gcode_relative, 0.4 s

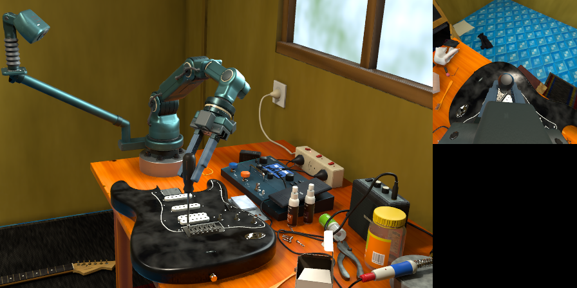R 457 -94 897, 33 -55 -77, -86 -51 0, 26. Camera 1474 -485 1359, -86 38 -34, 40 92 3

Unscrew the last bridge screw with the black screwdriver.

G91 G1 X0.1 Y0.2 Z-8.1 A0.0 B0.0 C7.6 S0.0
